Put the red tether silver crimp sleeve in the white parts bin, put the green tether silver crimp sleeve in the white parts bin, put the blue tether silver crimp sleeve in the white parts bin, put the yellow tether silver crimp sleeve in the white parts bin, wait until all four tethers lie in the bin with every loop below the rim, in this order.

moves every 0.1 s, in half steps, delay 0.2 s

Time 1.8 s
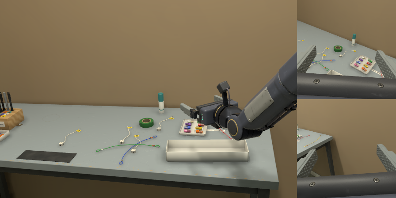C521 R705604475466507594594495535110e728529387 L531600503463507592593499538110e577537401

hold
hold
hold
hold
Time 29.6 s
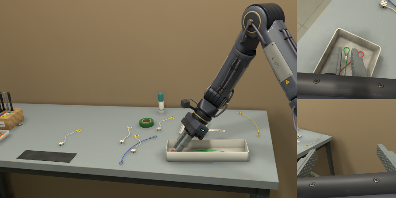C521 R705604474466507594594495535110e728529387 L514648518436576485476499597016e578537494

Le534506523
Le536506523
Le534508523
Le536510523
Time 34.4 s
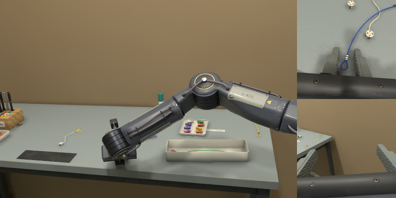C521 R705604474466507594594495535110e728529387 L464656518494566575600500508026e537588495

hold
hold
hold
hold
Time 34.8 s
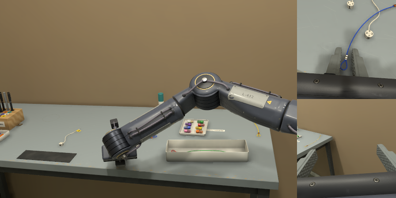C521 R705604474466507594594495535110e728529387 L464656518493566575600500508006e537588495

hold
hold
L500484500
L502462502
L507434507
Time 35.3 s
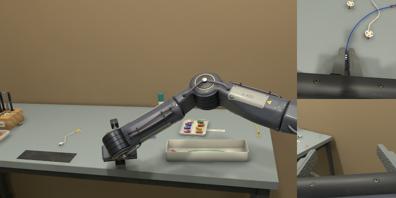C521 R705604474466507594594495535110e728529387 L464656518494566575600500508005e537588495

L512420510e520456511
L515406518
L520400525
L525394531
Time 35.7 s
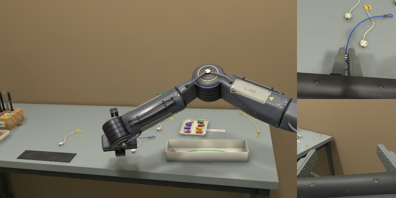C521 R705604474466507594594495535110e728529387 L465642520493566575600500508005e542578497

L531398532502496500500e549436515
L542412524506484501500
L550430513512474502500
L557444502515468504500
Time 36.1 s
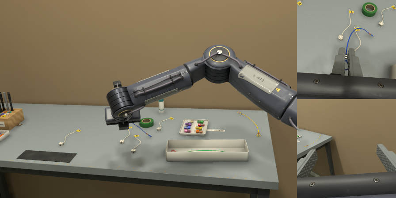C521 R705604474466507594594495535110e728529387 L471621527492565575599500511005e552563500

L556460496512464502500
L556470494512462502500e593424489
L553474492508464503500e590430479
L551480491507466503500e585428461
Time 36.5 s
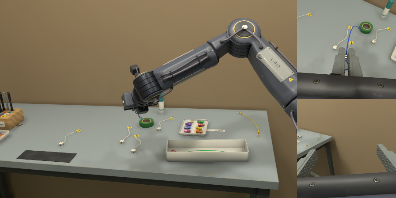C521 R705604474466507594594495535110e728529387 L482611528471557577594500535005e572545500

L551486489505466503500e574428441
L549494489502468500500e573450457
L549498491500468498500e581482500
L548500493500468500500e593506531
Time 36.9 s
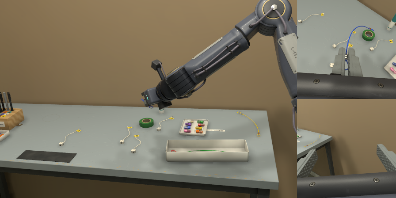C521 R705604474466507594594495535110e728529387 L493607526450553569581500558005e589532491

L555498492500464500500e611518539
L559496489500462500500e618524533
L561496489500462500500e620526521
L559498489500462500500e611522502
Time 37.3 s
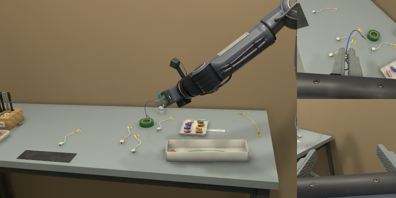C521 R705604474466507594594495535110e728529387 L504607524435554554564500577005e611534497

L561500487500460500500e602516481
L562500485500460500500e580494454
L562500485500460500500
L561500485500460498500
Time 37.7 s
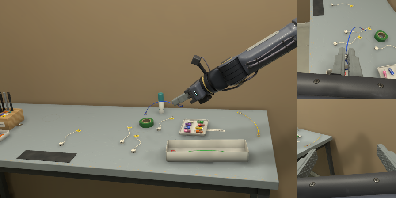C521 R705604474466507594594495535110e728529387 L517607521423554534540500592005e632537493

L563500487499460496500
L565502487499460492500
L563504487499460490500
L563504487500462488500
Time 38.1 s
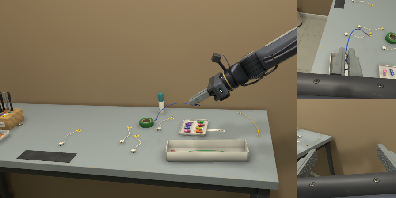C521 R705604474466507594594495535110e728529387 L531607518417555510512499599005e633528478

L561504489502464486500
L557504492502468484500
L549504493502472486500e475488492
L540504494502476488500e464486491
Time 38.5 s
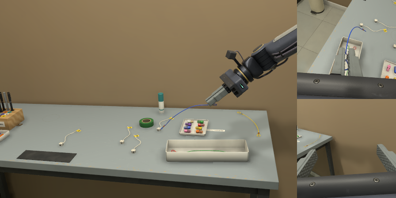C521 R705604474466507594594495535110e728529387 L544608516422562489484498599005e631526474

L527502494501484490500e467488493
L520502497501488494500e475492494
L510500499e488496498
Le496500501
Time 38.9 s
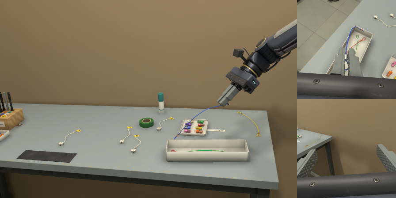C521 R705604474466507594594495535110e728529387 L552608514430568478470499595005e625524472

hold
hold
hold
hold
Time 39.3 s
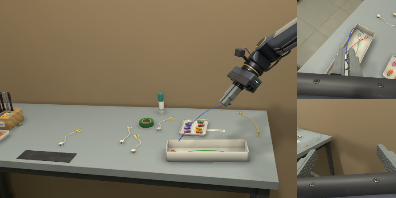C521 R705604474466507594594495535110e728529387 L553608515430568477468499595005e625524472

L498500498
hold
hold
hold
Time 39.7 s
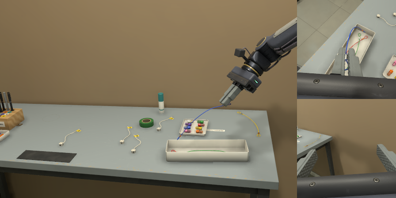C521 R705604474466507594594495535110e728529387 L553608515430568477468499595005e625524472

hold
hold
hold
hold
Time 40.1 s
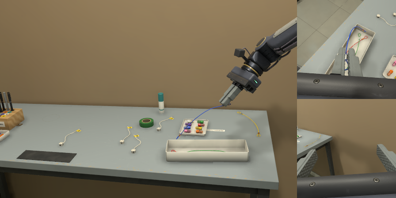C521 R705604474466507594594495535110e728529386 L553608515430568477468499595005e625524472

hold
L497504496500500498500
L493526497501500494500e469494507
L490554497503500492500e454496521
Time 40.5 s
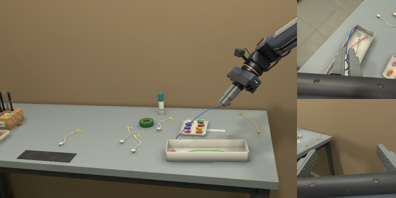C521 R705604474466507594594495535110e728529387 L553609515431568477468499595005e624524472

L493578497505500489500e467508539
L503590495504500487500e487518550
L520592495503500490500e489520552
L531588493503500492500e503524550
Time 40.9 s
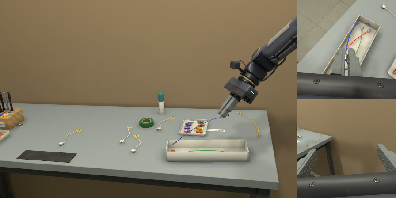C521 R705604474466507594594495535110e728529387 L552624514436573478468500595005e618525480

L531580493e513528551
L525570494501502496500e509528547
L518564495501502496500e509530545
L512556496e506530542
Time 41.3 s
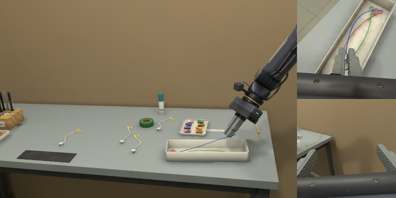C521 R705604474466507594594495535110e728529387 L558641513438576479468500595005e620531491

L508550497e502528540
L506540497500500498515
L504524497500498498511
hold
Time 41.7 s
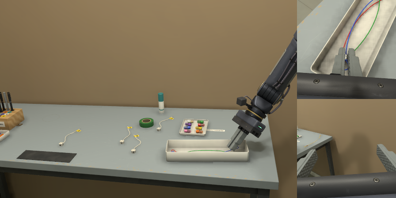C521 R705604474466507594594495535110e728528387 L560652513439577479468500595005e621538500

L500498498502500500500
hold
hold
hold
